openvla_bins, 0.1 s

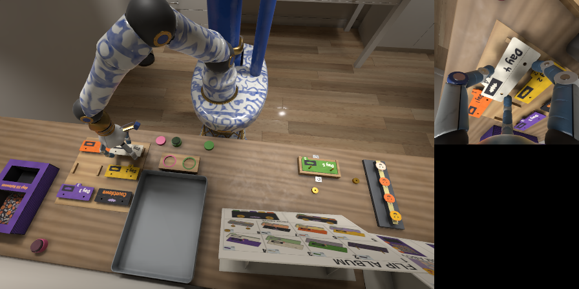R -365 19 792, 2 47 88, -11 88 -47, 79, tips 0 -33 147, 46 29 146, -46 29 146. Base. Camera 746, -2 -48 -88

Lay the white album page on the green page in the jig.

139 125 120 128 128 128 115 128 128 128 128 128 128 128 128 128 128 128 128
